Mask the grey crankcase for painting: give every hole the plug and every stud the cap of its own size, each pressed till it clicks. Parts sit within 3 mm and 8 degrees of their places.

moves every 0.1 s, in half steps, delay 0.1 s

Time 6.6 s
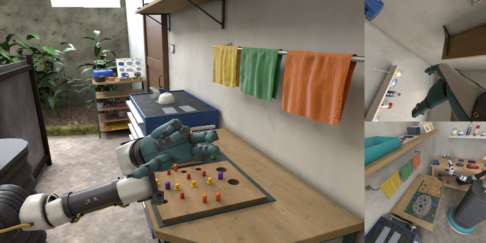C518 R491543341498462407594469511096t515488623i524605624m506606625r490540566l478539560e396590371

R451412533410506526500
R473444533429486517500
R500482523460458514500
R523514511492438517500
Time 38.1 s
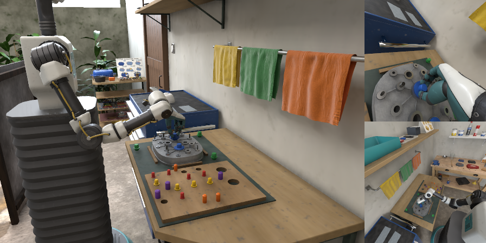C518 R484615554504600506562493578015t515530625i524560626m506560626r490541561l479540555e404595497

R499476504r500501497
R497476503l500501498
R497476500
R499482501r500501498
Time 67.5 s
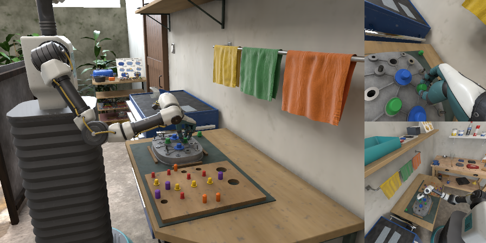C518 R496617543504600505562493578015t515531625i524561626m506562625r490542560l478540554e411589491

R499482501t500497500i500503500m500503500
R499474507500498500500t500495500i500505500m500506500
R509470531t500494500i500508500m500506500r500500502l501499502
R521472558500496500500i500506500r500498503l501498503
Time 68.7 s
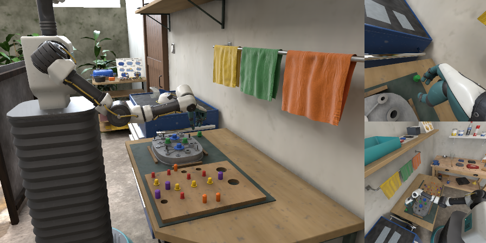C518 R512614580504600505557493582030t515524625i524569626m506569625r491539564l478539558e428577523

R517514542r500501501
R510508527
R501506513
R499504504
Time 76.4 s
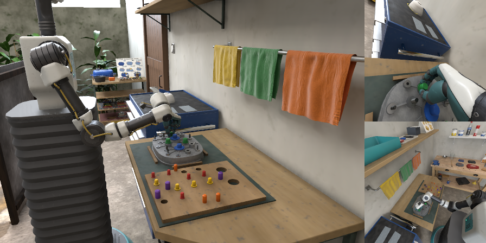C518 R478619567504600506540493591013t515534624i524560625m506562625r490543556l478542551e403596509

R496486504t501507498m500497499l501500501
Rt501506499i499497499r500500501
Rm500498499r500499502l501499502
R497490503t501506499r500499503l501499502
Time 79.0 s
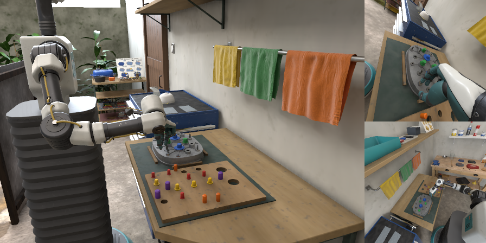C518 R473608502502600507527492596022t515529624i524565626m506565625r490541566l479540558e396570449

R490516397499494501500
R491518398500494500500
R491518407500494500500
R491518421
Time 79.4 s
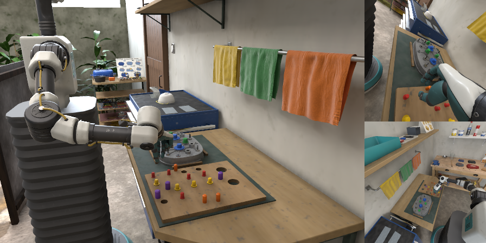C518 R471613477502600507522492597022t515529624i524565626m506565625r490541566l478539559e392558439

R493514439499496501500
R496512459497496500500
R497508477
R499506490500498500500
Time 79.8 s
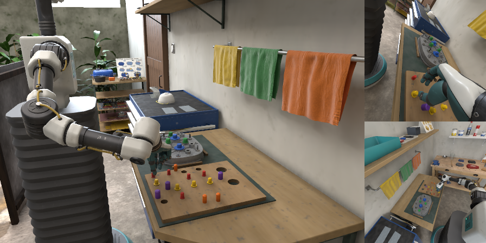C518 R470616466502600507520493598022t515528624i524565626m506565625r490541566l478539559e392557438

R499504499
hold
hold
hold
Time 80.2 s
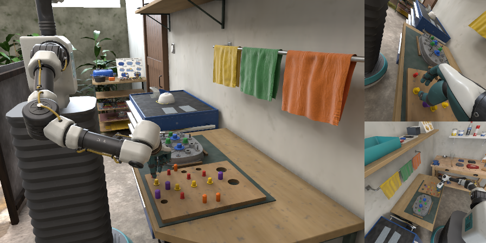C518 R470617464501600507519492598022t515528624i524565626m506565625r490541566l478539559e392558439

R499510501
R499524504
R499530504
R500526503
R499522501
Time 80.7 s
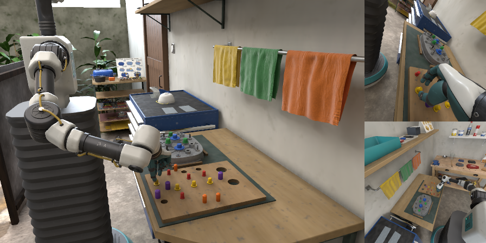C518 R469622464501600507519492598022t515528624i524565626m506565625r490541566l478539559e392561441

R499514501t500504500i500493499m500495500
R499508501
R500504503i500493500m500494500
Rt500504500i499495500m500494500
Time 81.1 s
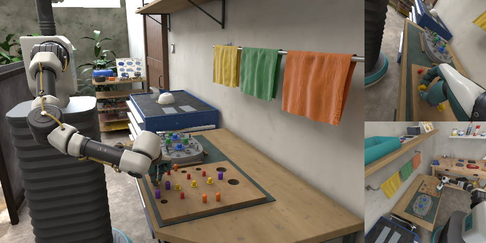C518 R469626464501600507519493598015t515531624i524560625m506562626r490541566l478539559e393564442

Ri499495500m500494500
Rt500504500i500494500m500494500
Rt500501500i500499500m500499500
R499496501t501505499i499498499m500498499l501500500
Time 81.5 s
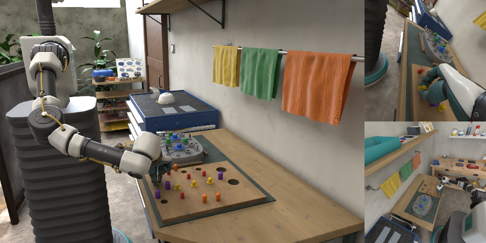C518 R470626464501600507519493598008t515533625i524555626m506556626r490541566l478539559e393564443

R499486501t501510497i499497498m499496497r500500497l501501498
R500474506t501512496i499495498m499494497
R511464525i499495498r500500497l501500497
R526458548t501512497i498493498m500494498r500500497l501500498
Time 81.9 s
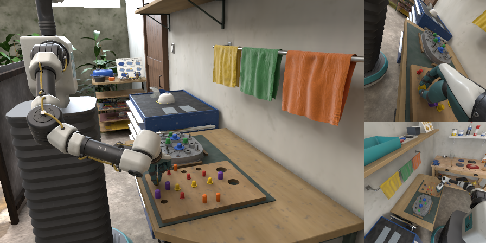C518 R470623465501600507519493598005t515535624i524555626m506555625r490541563l479540557e393563442

R540458573t501511497l500500498
R548458588r500500497l500500498
R554462596
R554464599r500501497l500501498
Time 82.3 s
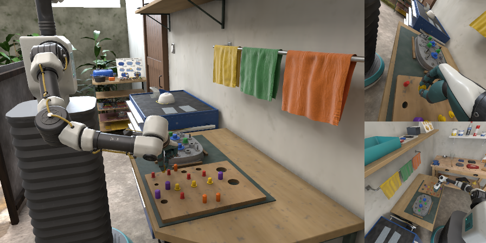C518 R477616477501600507519493598005t515535624i523555626m506555626r490540561l479540555e399566447

R554468599
R553472597r500501497l500501498
R551476593
R547478589
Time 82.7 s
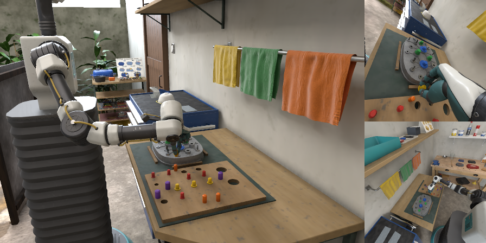C518 R490610500501600507519493598005t515535624i523555626m506555626r490541558l478541552e414575465

R540482576r500501499l500501499
R531488562
R521494544
R511498525
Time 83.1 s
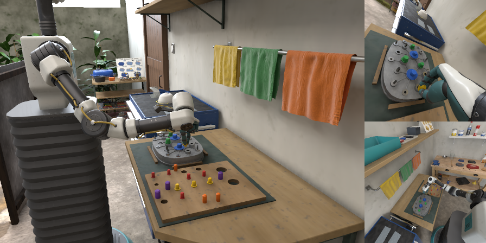C518 R497607514501600507519493598005t515535624i523555626m506555626r490542556l478542551e421575475

R503500511
R499502504
R499502501
R499500501
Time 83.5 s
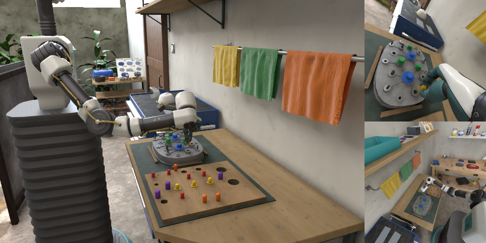C518 R499608517501600507519493598005t515535624i523555626m506555626r490542556l478542551e423576478

R499498501
hold
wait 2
R496508501
R494520500
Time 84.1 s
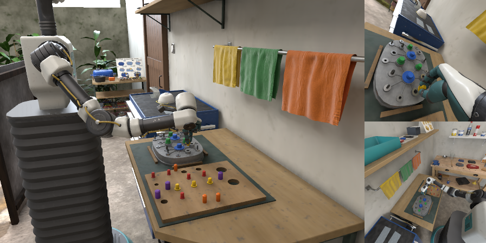C518 R500608517501600507519493598005t515535624i523555626m506555626r490542556l478542551e423576478

R494524500
R496518501
R497516503
R499512501
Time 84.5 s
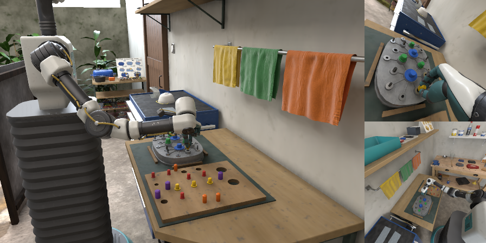C518 R499613517501600507519493598005t515535624i523555626m506555626r490542556l478542551e422577479

R499508501
R497506500
R496504501
hold
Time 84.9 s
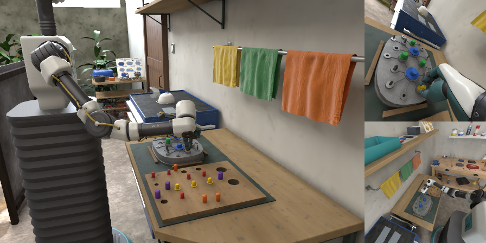C518 R499616517501600507519493598005t515535624i523555626m506555626r490542556l478542551e421577479

hold
hold
R499504501t501516494i498491496m500493496r499501499
R497512500t501517494m500492496
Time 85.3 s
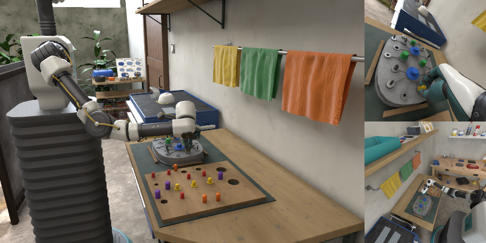C518 R499616517501600507519493598005t515535624i523555626m506555626r490542556l478542551e421578479

R497518500
R496526499m499493497
R496534499
R496538496
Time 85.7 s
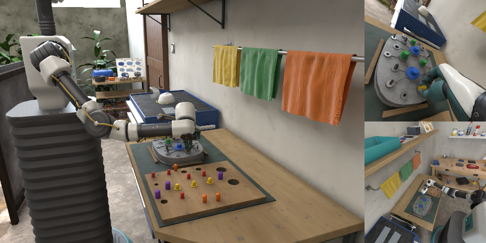C518 R499617517503600508519492598004t515535624i523554625m506554624r489543556l478542551e421578480

R497538497
R497538497
hold
hold
R499522499496502504500t502513496i499494498m500494498
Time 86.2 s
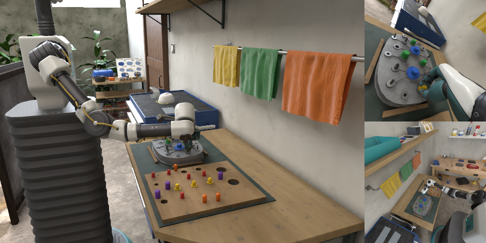C518 R499617517503600508518491598004t514535624i523554625m506555624r489543556l478542551e422578480

R497506500t502510497i499495498m500495499
R499494501t501508498i499496499m500496499
R497486503t501506499i499496499
R497484503t500505499i499496499m500497499r500500501l501499501
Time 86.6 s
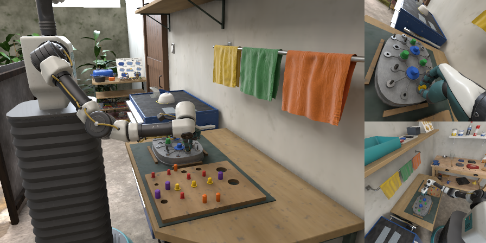C518 R499617517501600507519493598005t515535624i524555626m506555625r489543556l478542551e421578479

Rt500505499r500499502l501499502
Rt500504499i499496499r500499503
Ri500497499r500499503l501499502
hold
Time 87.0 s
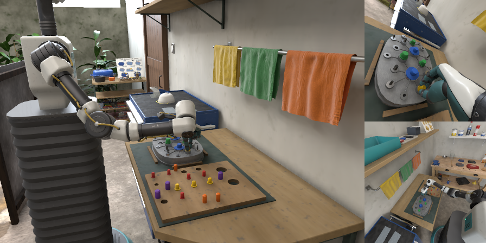C518 R499616517502600507519493598006t515534625i524555626m506555626r490542558l478541553e421578479

Rt500504499m500497499r500500502l500499502
Rt500503499i499498499m500498499r500500501l500500501
R496492501t500501500i500499500m500499500r500500499l500501500
R496490501t500499500i500501500m500501500r500500499l500501499
R497482500500510500500t500497500i500503500m500503500
R499476496500518500500t500495500i500505500m500505500
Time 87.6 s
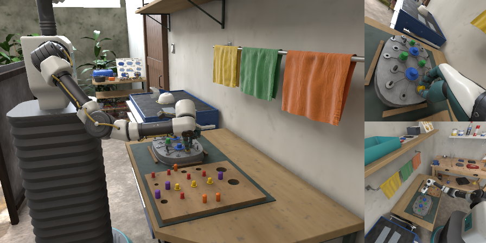C518 R499615517502600507519493598008t515533625i524555626m506556626r490541559l478541554e421577479

R504470479500522500500t500493499i499511499m500510499r500500502l501499502
R513470456500522500500t500497500i500508500m500507500r500498503l501498503
R524476431500526500500r500498504l501499504
R529486414500528500500m500501500l501499503
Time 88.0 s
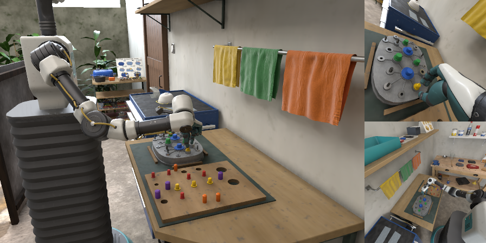C518 R501610512502600506533493594022t515527624i524564625m506565625r490541561l478540556e420576474

R532494405500524500500r500500502l500500502
R532500402500520500500r500500502l500500502
R532504405499518499500
R531510407499520499500r500500502
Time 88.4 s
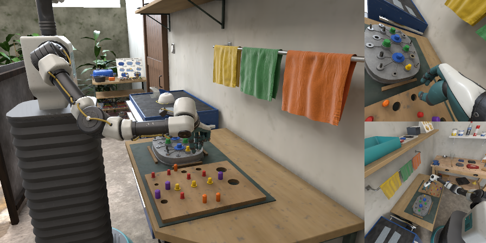C518 R508609493503600507549493587023t515528625i524566626m507565626r490540564l478539559e421570467

R531516412499522499500r500501501
R527518419499524499500
R521520433499524499500
R515518450499522499500
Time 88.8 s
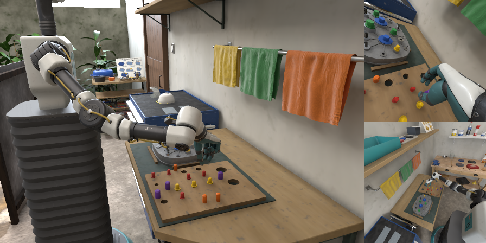C518 R515613474504600506562493578023t515528625i524566626m507565626r490540566l478539560e424564464

R508514469499520499500
R504508482497520500500
R500506492499514501500
R499502499
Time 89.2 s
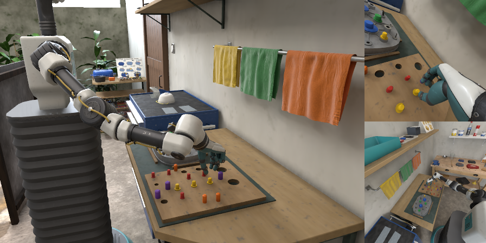C518 R518617466505600505573493568023t515528625i524566626m507565626r490540566l478539560e425562464

R497500503
hold
hold
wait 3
R494496503
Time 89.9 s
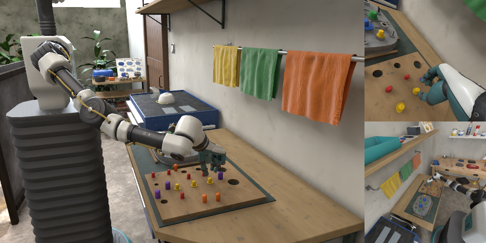C518 R518617465505600504575494566023t515528625i524566626m507565626r490540566l478539560e425562464

hold
R496494501
hold
hold
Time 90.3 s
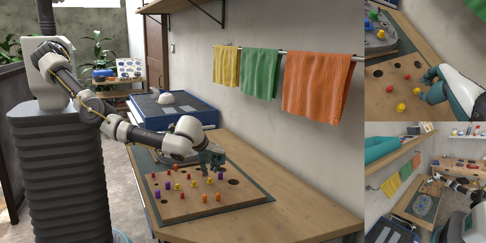C518 R518617465505600504575494566023t515528625i524566626m507565626r490540566l478539560e425563464

R496508501
R496522501
R497528503
R497526503
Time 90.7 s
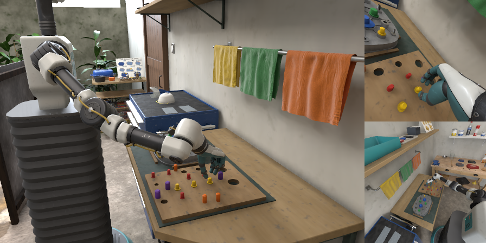C518 R518621465505600504575494566023t515528625i524566626m507566626r490540566l478539560e425563465

R496520504
R497512503t500507500i500493500m500494500
R499506501500500497500
R496502501t500507500i499493500m500494500
